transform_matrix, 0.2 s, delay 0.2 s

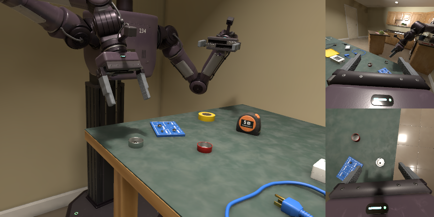R 469 -252 987, 48 5 -88, 11 -99 0, 110. L 451 125 1130, 40 -91 -7, -92 -40 4, 110. Camera 1001 -620 1135, -71 65 -26, 66 75 6
right matrix: 0.871 0.107 0.479 0.469 0.095 -0.994 0.049 -0.252 0.482 0.003 -0.876 0.987; gripper: 0.110
left matrix: 0.066 -0.915 0.398 0.451 -0.049 -0.401 -0.915 0.125 0.997 0.041 -0.072 1.130; gripper: 0.110

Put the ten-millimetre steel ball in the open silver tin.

done
